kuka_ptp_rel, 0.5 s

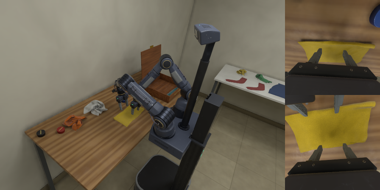R joints -48 57 -18 102 -6 33 41, 400 43 59, 4 -1 -100, 0 -100 1, 69. L joints -4 64 18 72 -32 71 -145, 511 65 60, -28 0 -96, 1 -100 0, 71. Torso joints 593. Base. Camera -261 1013 1006, 44 -71 -55, -80 -59 11

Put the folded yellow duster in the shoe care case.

R: PTP_REL {A1 1.17, A2 1.64, A3 0.76, A4 -0.65, A5 0.36, A6 -0.98, A7 -0.40}
L: PTP_REL {A1 -0.28, A2 1.29, A3 -0.30, A4 0.25, A5 -0.31, A6 -1.43, A7 0.69}
